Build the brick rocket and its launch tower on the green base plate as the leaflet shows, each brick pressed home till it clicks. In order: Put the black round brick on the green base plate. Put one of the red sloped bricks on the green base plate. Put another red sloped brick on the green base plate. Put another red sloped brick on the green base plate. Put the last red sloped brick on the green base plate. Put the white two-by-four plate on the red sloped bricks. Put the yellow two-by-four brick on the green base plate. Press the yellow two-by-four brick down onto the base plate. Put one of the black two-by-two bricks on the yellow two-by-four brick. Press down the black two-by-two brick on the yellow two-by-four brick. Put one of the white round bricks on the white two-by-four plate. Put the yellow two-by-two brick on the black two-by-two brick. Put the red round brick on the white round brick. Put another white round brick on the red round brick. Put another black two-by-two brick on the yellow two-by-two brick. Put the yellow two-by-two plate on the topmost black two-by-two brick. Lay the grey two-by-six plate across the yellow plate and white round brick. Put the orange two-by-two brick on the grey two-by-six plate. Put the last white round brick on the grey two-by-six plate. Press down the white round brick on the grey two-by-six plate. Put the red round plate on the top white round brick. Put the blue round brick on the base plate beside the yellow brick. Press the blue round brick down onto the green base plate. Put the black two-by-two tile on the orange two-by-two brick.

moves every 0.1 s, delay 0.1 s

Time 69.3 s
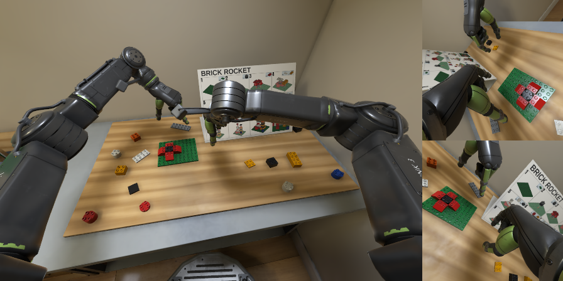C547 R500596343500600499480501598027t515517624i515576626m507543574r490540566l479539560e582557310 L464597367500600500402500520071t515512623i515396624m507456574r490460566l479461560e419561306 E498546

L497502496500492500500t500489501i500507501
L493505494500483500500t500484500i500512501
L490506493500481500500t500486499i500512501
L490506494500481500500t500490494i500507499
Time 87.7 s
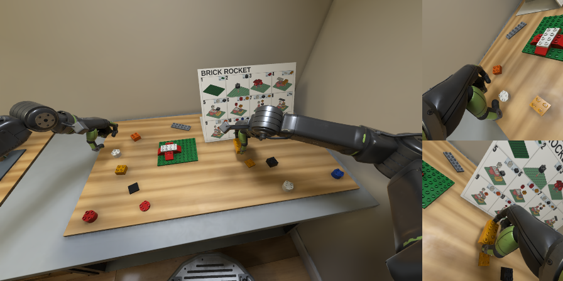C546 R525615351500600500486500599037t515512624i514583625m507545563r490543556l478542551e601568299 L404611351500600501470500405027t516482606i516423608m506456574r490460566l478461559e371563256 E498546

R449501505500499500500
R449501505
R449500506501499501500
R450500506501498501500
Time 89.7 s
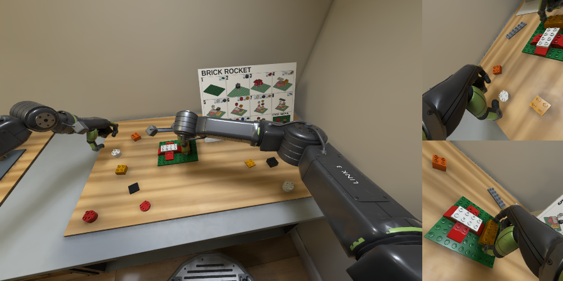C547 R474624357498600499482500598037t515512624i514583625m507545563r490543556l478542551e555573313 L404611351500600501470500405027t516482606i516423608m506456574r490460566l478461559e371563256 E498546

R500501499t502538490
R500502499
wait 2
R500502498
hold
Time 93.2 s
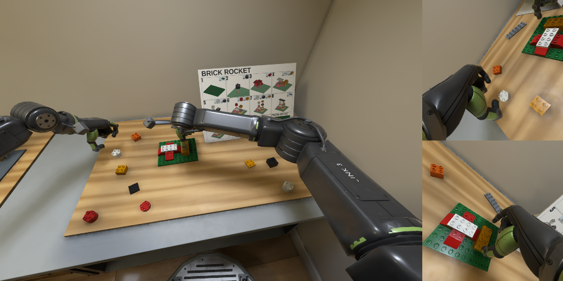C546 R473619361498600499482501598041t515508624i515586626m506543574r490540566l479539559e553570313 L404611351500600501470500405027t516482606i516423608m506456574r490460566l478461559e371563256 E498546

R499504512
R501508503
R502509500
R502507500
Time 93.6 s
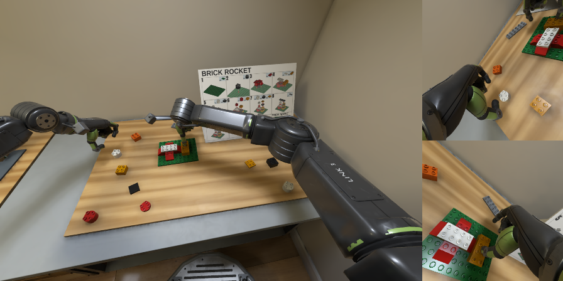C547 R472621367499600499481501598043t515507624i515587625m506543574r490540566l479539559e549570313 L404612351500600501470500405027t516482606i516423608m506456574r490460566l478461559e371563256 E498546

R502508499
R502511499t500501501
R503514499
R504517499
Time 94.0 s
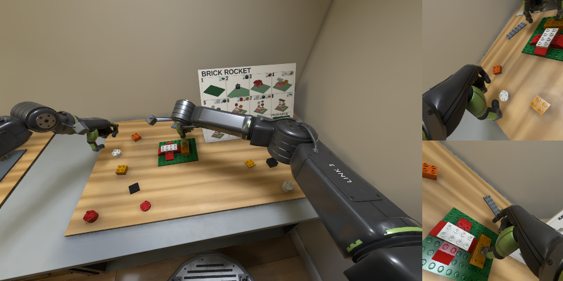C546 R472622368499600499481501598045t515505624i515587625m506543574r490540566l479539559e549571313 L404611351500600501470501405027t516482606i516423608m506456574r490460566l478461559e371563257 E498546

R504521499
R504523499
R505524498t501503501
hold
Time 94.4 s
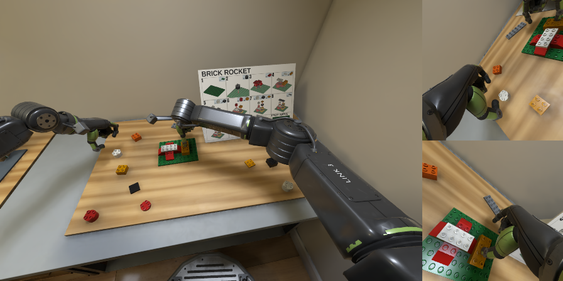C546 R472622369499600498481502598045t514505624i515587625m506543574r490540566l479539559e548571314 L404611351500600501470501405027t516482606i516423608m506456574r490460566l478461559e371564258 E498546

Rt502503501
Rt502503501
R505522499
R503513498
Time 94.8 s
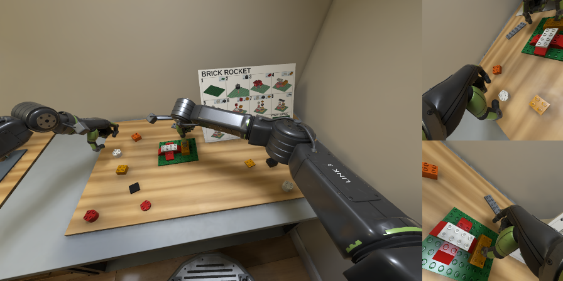C546 R472623368499600496481503598045t514505624i515587625m506543574r490540566l479539559e548571314 L404611351500600501470501405027t516482606i516423608m506456574r490460566l478461559e371564258 E498546

R502503497t502503501
R502499498
R502494499t501505500i500494500
R503484498503501501500t500503500e503497501
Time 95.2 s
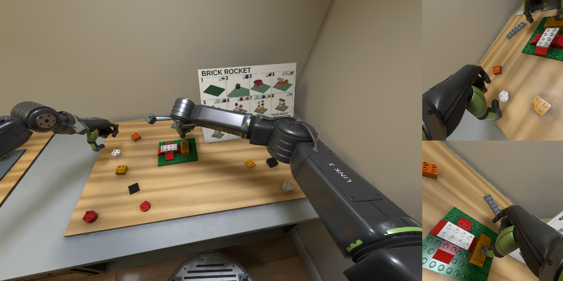C547 R472622367500600497481503598043t515507625i515587625m506543574r490540566l479539559e548570313 L404612351500600500470500405027t516482606i516423608m506456574r490460566l478461559e371563256 E498546

R506473497i500494500e506492502
R519468496501503500500t499503500i500496500
R533469495501505500500
R545478494500505500500
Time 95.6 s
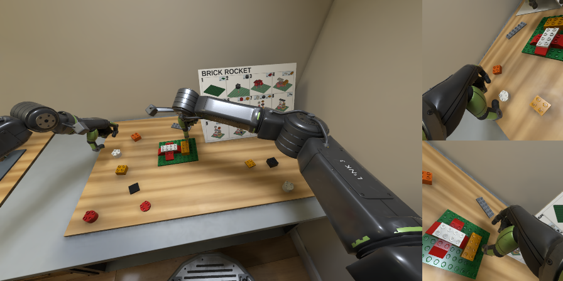C546 R476613366499600499484501599036t515511625i515581625m506543574r490540566l479539559e553566314 L404612351500600501470500405027t516482606i516423608m506456574r490460566l478461559e372563256 E498546

R551490492499505500500t501500500i500498500
R553495492500505500500t501506499i501492499m500500499r500500499l500500499
R553498492500505500500t500502500i500497500m500501500r499500500l501500500
R553499492499505500500i500502501r500500501e544503487
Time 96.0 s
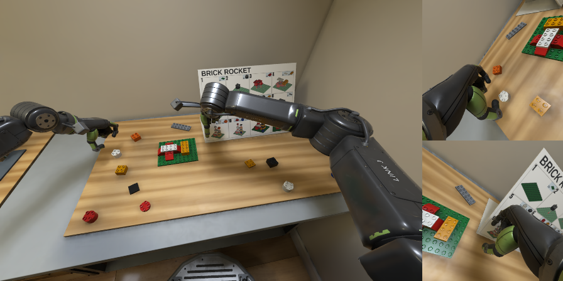C547 R497606364499600500492500600031t515514625i515577625m506543574r490540566l478539559e572564312 L404611351500600501470501405027t516482606i516423608m506456574r490460566l478461559e371563256 E498546

R554499492499505499500t500498500i500505501m500500501r500500501l500500501e543504484
R553499492500505499500t500499500
R552499492500505500500
R553499492500505500500
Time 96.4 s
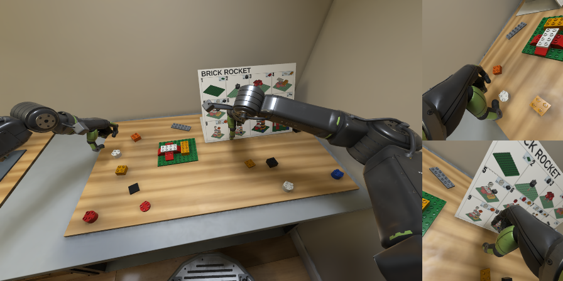C546 R520606360500600500499500600031t515515624i515579626m506543574r490540566l478539560e592565305 L404612351500600501470501405027t516482606i516423608m506456574r490460566l478461559e371563256 E498546

R553499493499505500500
R553499493499505500500
R553499493500505500500
R553499496
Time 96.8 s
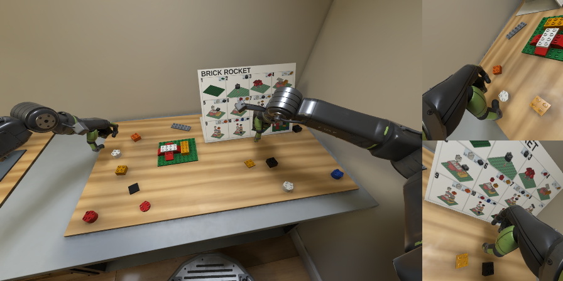C546 R546606357499600500508500600031t515514624i515579626m506543574r490540566l478539560e608564294 L404612351500600501470501405027t516482606i516423608m506456574r490460566l478461559e371563256 E498546

R552499500500501500500
R552499508
R550499515
R546498523
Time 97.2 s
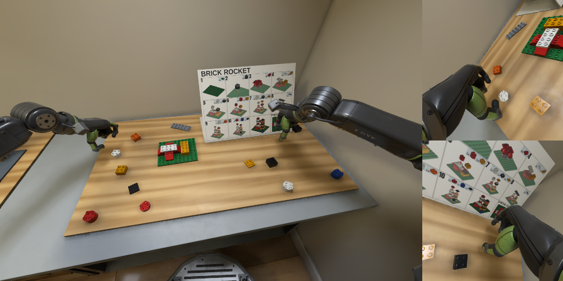C546 R569606359499600500510500599031t515514624i515579626m506543574r490540566l478539560e620563280 L404612351500600501470501405027t516482606i516423608m506456574r490460566l478461559e371563257 E498546

R543498530
R540498535
R537498537
R537500538
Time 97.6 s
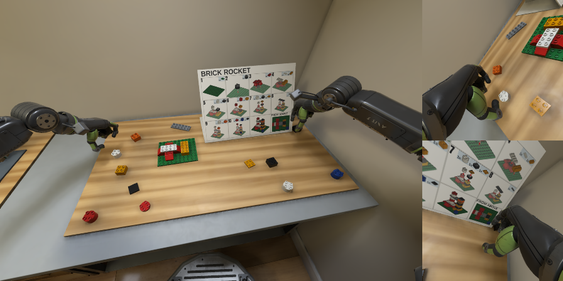C546 R586606371499600499510501599031t515514624i515579626m506543574r490540566l478539560e621563279 L404612351500600501470500405027t516482606i516423608m506456574r490460566l478461559e371563257 E498546

R535504537
R530514533
R524522526501500500500
R514524515
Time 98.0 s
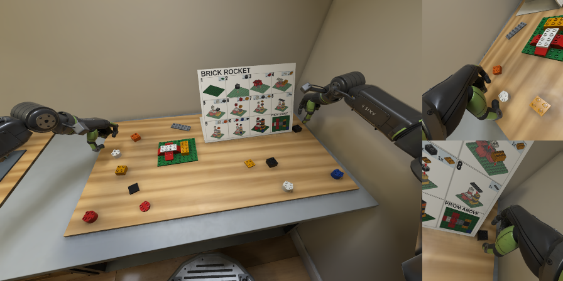C546 R603611388499600499510501599031t515514624i515579626m506543574r490540566l478539560e614564288 L404612351500600501470500405027t516482606i516423608m506456574r490460566l478461559e371563256 E498546

R505520506
R501511501
R500503499
hold
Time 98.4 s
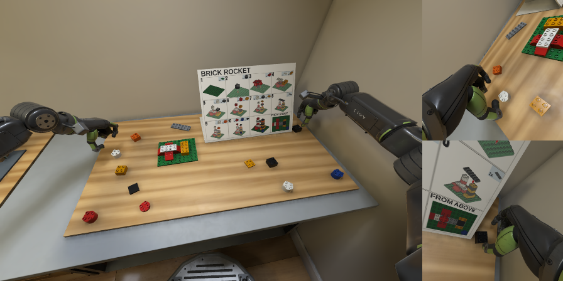C547 R605618391499600499510501600031t515514624i515579626m506543574r490540566l478539560e611567291 L404612351500600501470500405027t516482606i516423608m506456574r490460566l478461559e371563256 E498546

hold
R499509497
R498519495501499499500t500506500i500495500
R499522495
R500519498i500494500
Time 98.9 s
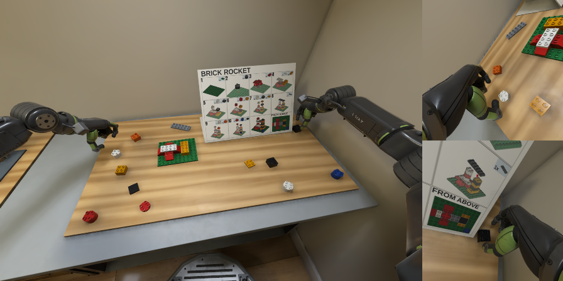C547 R605623390500600500509500600030t515515625i515578626m506543574r490540566l478539560e611569290 L404612351500600501470500405027t516482606i516423608m506456574r490460566l478461559e371563256 E498546

R500511500t500505500i500494500
Rt500504500i500494500
Rt500504500i500494500
Rt500505499i500493499
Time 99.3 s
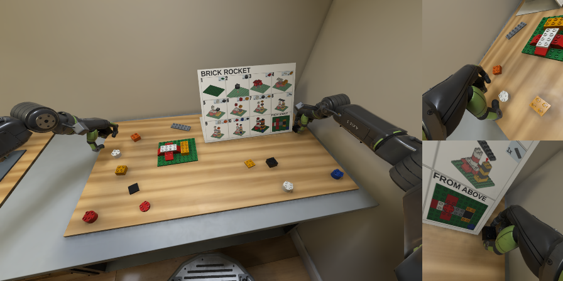C547 R605628389500600500509500600020t515522625i515571626m506543574r490540566l478539560e611571290 L404612351500600501470500405027t516482606i516423608m506456574r490460566l478461559e371563256 E498546

Rt501519495i502480494m500500497r500500497l501500498
R500497499t503532489i505469488
R500489498t503535486i506466485m500500497r500500497l501501497
R500478496t503535486i504465484m500500497r500500497l501500497
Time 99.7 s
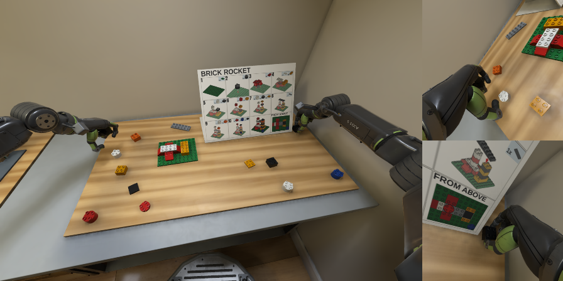C547 R605628389500600500509500600016t516524624i517568626m507543572r490540564l479539558e611571290 L404612351500600501470500405027t516482606i516423608m506456574r490460566l478461559e371563256 E498546

R502469488m500500497r500500497
R501466479t505534487m500500497r500500497l500500498
R493476469m500500497r500500497l500500498
R481491463
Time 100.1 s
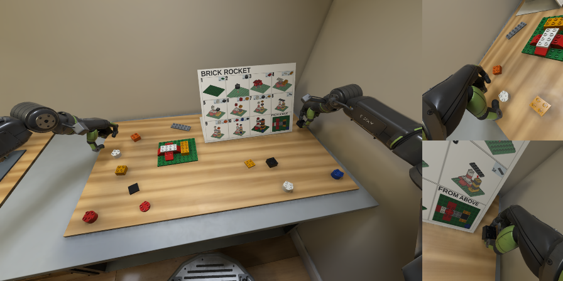C547 R605618386500600501509499600015t515526624i516568625m507543569r490540561l479539555e616566285 L404612351500600501470500405027t516482606i516423608m506456574r490460566l478461559e371563256 E498546

R466500471m500500497r500501497l500501498
R454501481
R448501489499500500500
R448500492m500501498r500501498l500501498
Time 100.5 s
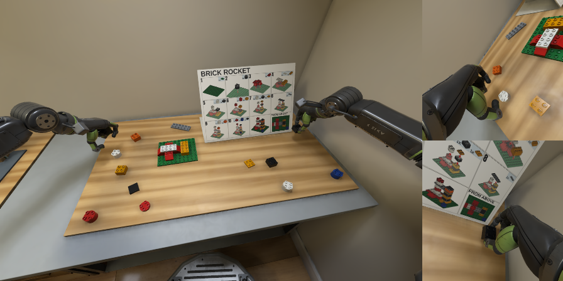C546 R591614373500600501509499600015t517525624i516568625m507543565r490541558l479540553e621566278 L404611351500600501470500405027t516482606i516423608m506456574r490460566l478461559e370563257 E498546

R448499493
R449499493
R449500492t502534486m500501499r499502499l500501500e482500521
R449500492499499500500
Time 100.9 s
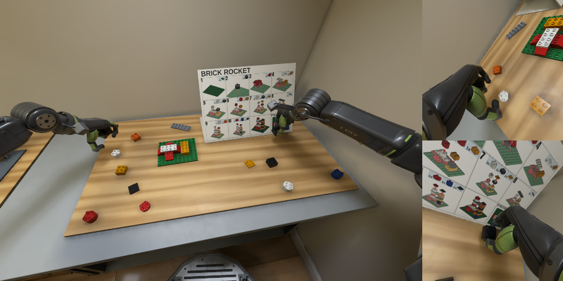C546 R568614370500600501509499600015t517525624i516568625m507544563r490541556l478541551e615567286 L404612351500600501470500405027t516482606i516423608m506456574r490460566l478461559e371563256 E498546

R449499493
R449499493500498500500
R449500493500497500500
R450500493500497500500
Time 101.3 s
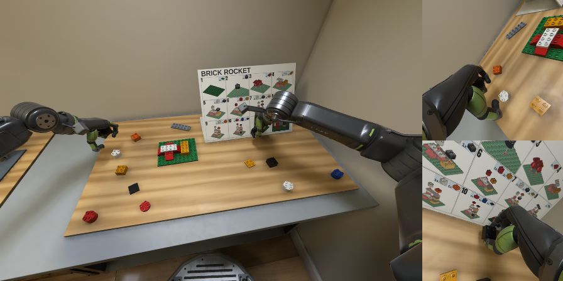C546 R545614367500600500508500600016t517526624i516568625m507545563r490543556l478542551e605568296 L404612351500600501470500405027t516482606i516423608m506456574r490460566l478461559e371563256 E498546

R449499493500497500500
R450499493
R449499493500498500500
R450499493500497500500
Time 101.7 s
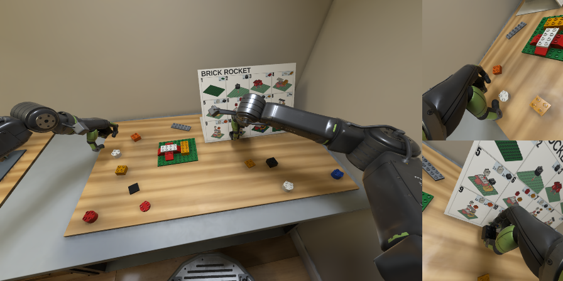C546 R525615365500600500504500600016t517526624i516568625m507545563r490543556l478542551e591569305 L404612351500600501470500405027t516482606i516423608m506456574r490460566l478461559e371563256 E498546

R451499492501497501500
R450500492501498501500
R449500493500498500500
R450500493500497500500
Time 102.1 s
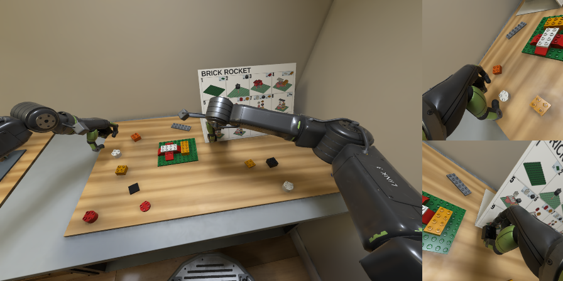C547 R499615361500600500500500600016t517526624i516568625m507545563r490543556l478542551e573569311 L404612351500600501470500405027t516482606i516423608m506456574r490460566l478461559e371563256 E498546

R453501493e457504503
R457502494501498500500
R469505495500498500500
R481506497
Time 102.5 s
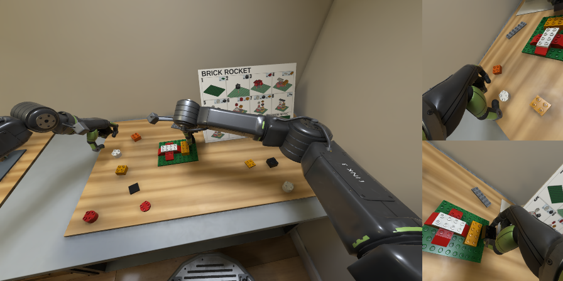C547 R478616359501600500497500600016t517526624i516568625m507545563r490543556l478542551e554570313 L404612351500600501470500405027t516482606i516423608m506456574r490460566l478461559e371563256 E498546

R492504499
hold
hold
hold
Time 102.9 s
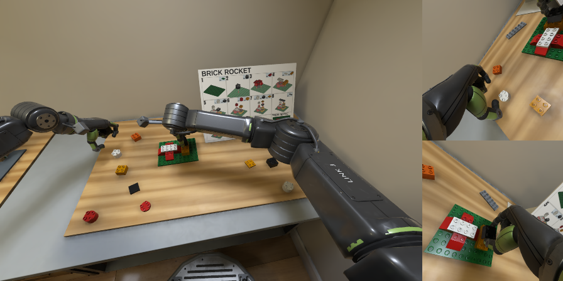C547 R473618358500600500496500600016t517526624i516568625m507545563r490543556l478542551e549570313 L404612351500600501470500405027t516482606i516423608m506456574r490460566l478461559e371563256 E498546

R501499499t501533487
hold
hold
R502499498
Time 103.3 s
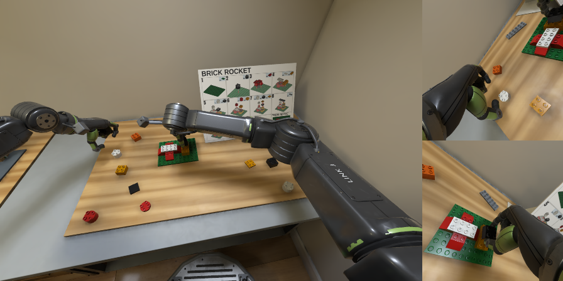C546 R473618358500600500496500600016t516526624i516568625m507545563r490543556l478542551e549571313 L404612351500600501470501405027t516482606i516423608m506456574r490460566l478461559e371563256 E498546

hold
hold
hold
R502501499501505500500
R502502498501510500500
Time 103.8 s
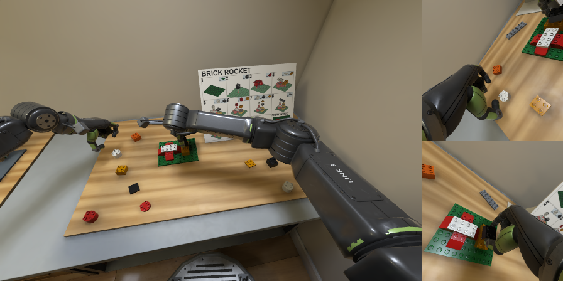C546 R473618358500600500496500600016t516526624i516568625m507545563r490543556l478542551e550571313 L404612351500600501470500405027t516482606i516423608m506456574r490460566l478461559e371563256 E498546

R501503497501511500500
R501503497501511500500
R502502498501507500500e494495500
hold
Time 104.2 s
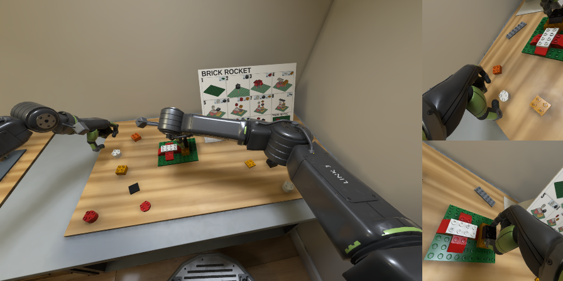C546 R474620357501600501511499599016t516526624i516568625m507545563r490543556l478542551e546572312 L404612351500600501470500405027t516482606i516423608m506456574r490460566l478461559e371563256 E498546

R501499499
R501501499
R501501499
R502501500
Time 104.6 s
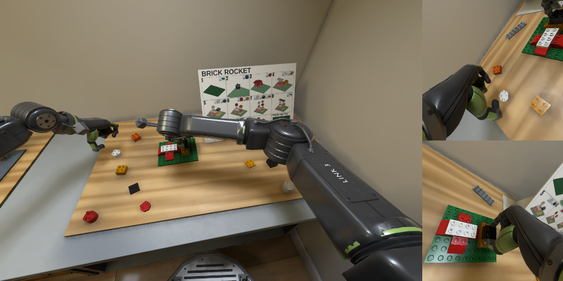C546 R474620357501600502513498599016t516526624i516568625m507545563r490543556l478542551e546570312 L404612351500600501470500405027t516482606i516423608m506456574r490460566l478461559e371563256 E498546

hold
R502500500
hold
hold
R501504499
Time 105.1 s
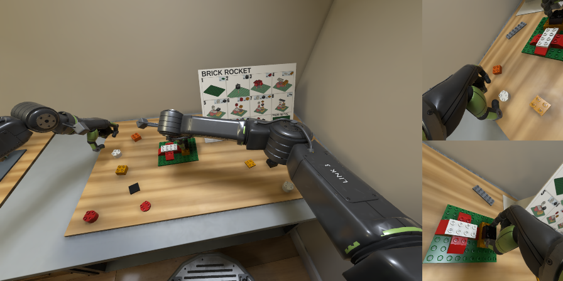C546 R474621358501600502513498599016t516526624i516568625m507545563r490543556l478542551e546570313 L404612351500600501470500405027t516482606i516423608m506456574r490460566l478461559e371563256 E498546

R502507498
R502509498
R502511498
R502513497
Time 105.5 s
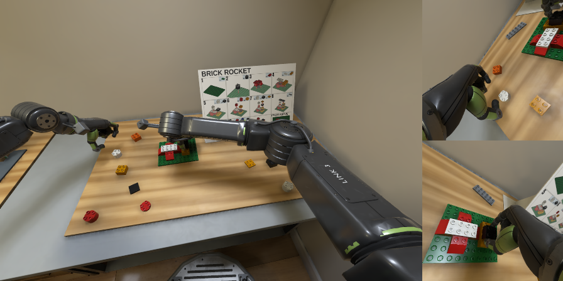C546 R474622358500600503513497599015t515526624i516568625m507545563r490543556l478542551e546571313 L404612351500600501470501405027t516482606i516423608m506456574r490460566l478461559e371563257 E498546

R502516497t503534486
R502516497
hold
hold
R502509499t501517495i502481494
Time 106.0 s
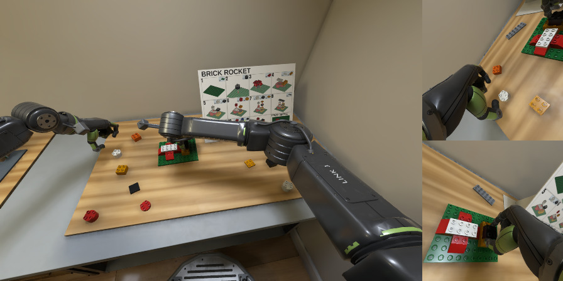C546 R474622358499600503513497599015t515527623i516569625m507545563r490543556l478542551e546571313 L404612351500600501470501405027t516482606i516423608m506456574r490460566l478461559e371564257 E498546

R501502501t500500501i500499500
R501500501t500498500i500502500
R502499499t500497499i501505500
R502499498t500498499
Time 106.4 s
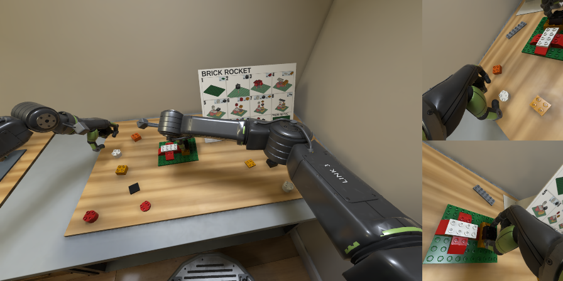C546 R474622358500600502513498599019t515523624i516570625m507545563r490543556l478542551e546570312 L404612351500600500470500405027t516482606i516423608m506456574r490460566l478461559e371563257 E498546

R501497499i500503500
R501491499
R500485499t500492501i499506500m500499505r500499502l500500502
R500484499m500499506r500498506l501498505
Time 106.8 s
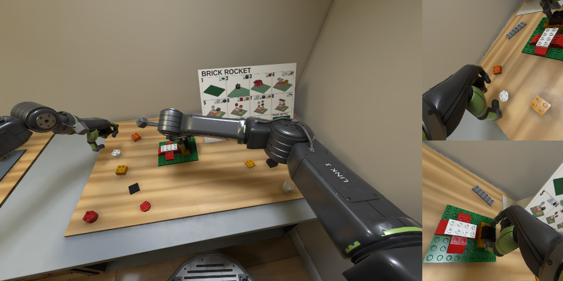C547 R474620358501600502513498599023t515521623i516574625m507545563r490543556l478542551e546570312 L404612351500600501470500405027t516482606i516423608m506456574r490460566l478461559e371563256 E498546

R501485500500501500500t500494501m500500506r500498504l501497505e497485502
R503489506499503501500m500500506r501497504l501498505e496483502
R504493513499505501500m500499505r500498503l500500503e495490500
R504497517499506501500m500499504r500499503l500500502
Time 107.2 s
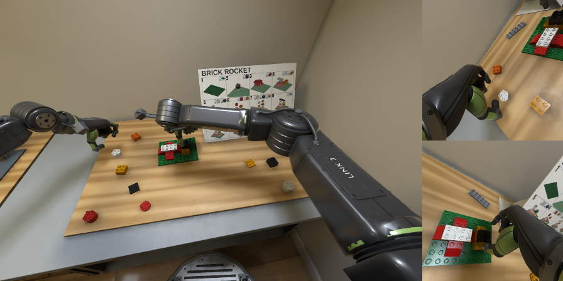C546 R475614360500600501516499599032t515514624i515579625m507544571r490540562l479539557e546564313 L404611351500600501470500405027t516482606i516423608m506456574r490460566l478461559e371563256 E498546

R504501516500506501500l500500502
R503505509500504500500r500500502
R502508502
R501508499r500501501
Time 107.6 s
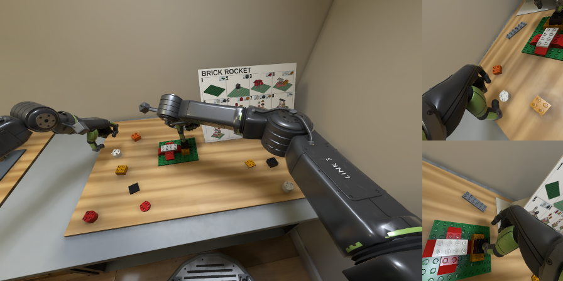C547 R476615365500600500523500597032t515514624i515579625m507543574r490539564l478539559e543563313 L404611351500600501470500405027t516482606i516423608m506456574r490460566l478461559e371563256 E498546

R502507498r500501501
R502507498r500501501
R502509498
R502511498
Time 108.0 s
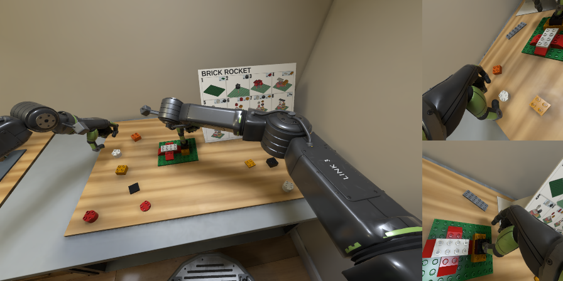C546 R476618366499600500523500597031t516515624i515579625m507543574r490540566l478540559e543565313 L404611351500600501470501405027t516482606i516423608m506456574r490460566l478461559e371563257 E498546

R503513498
R503514498t499498501
hold
Rt498498501
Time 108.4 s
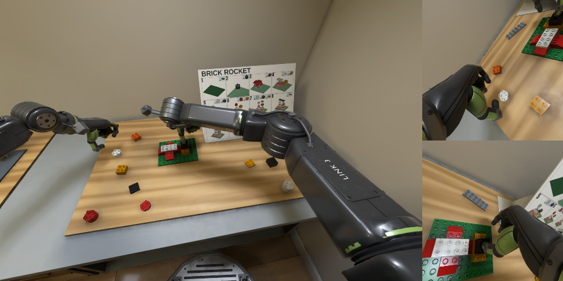C546 R476618366498600499523501597031t516515624i515579625m507543574r490540566l478540559e543565314 L404611351500600501470501405027t516482606i516423608m506456574r490460566l478461559e371564257 E498546

hold
Rt497497501
Lt500502504i499497506
Lt503509513i498488514
Rt497496501 Lt500519517i499478516
Lt496524512i500476509
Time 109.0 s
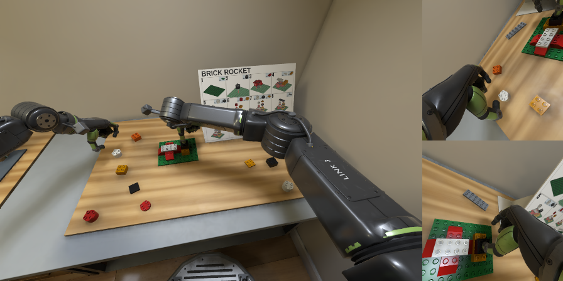C546 R476618366498600499523502597030t516516624i515579625m507543574r490540566l478540559e543565314 L404611351500600501470501405033t517485611i515418615m506456574r490460566l478461559e371564257 E498546

Lt498520504
Rt496496500 Lt500511500
Rt496495500 Lt500505500
Lt499502500
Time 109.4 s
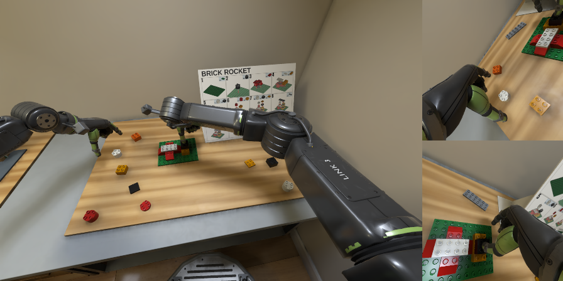C546 R476618366498600499523502597031t516515625i515579625m507543574r490540566l478540559e543565314 L404611351500600501470501405070t516510623i515395624m506456574r490460566l478461559e371563257 E498546

hold
R502510497 Lt500497501i500503501
R501503498t496495501
R500498499t495495501
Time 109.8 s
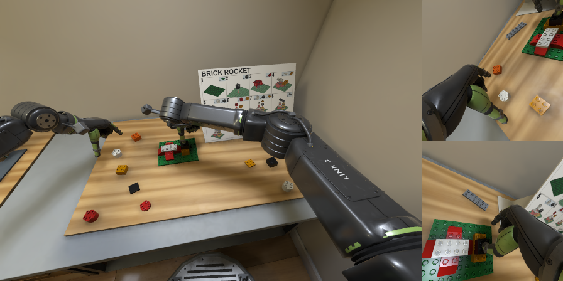C546 R476618366498600499523502597031t516515624i515579625m507543574r490540566l478540559e543565313 L404611351500600501470501405071t515512623i515395624m506456574r490460566l478461559e371564257 E498546

R501494499
R505489497t501504500i500497500 L501499498t500488501i500514501
R511483496t503517497i501486498m500500498r500500498l501500499 L501500498t500487501
R522484495t505530493i503474494m500500497r500500497l501500497 L501502499t500489500i500512500
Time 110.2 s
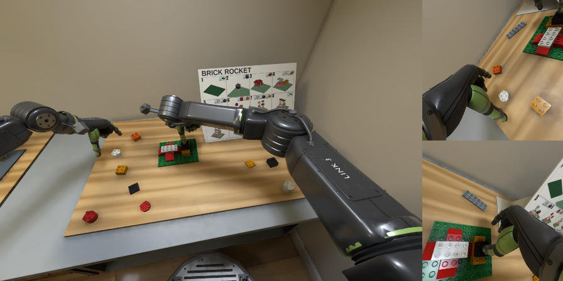C547 R476616365500600500523500597035t512511625i515579625m507543574r490540566l478540559e544563313 L404612351500600501470500405063t515507625i515401625m506456574r490460566l478461559e371563256 E498546

R537489493500501500500t504534490i504469490m500500497r500500497 L502503499499500500500t500492499i500509499
R548494491t500491502i499511502m500500502r500500502l500500501 L502504499t500491500i500511500
R551497490500501500500m500500502r500500502l500500502e548501498 L502504499t500489500i500510500
R552498489i497522505r500500502e549504494 L501504499t500490500i500505500
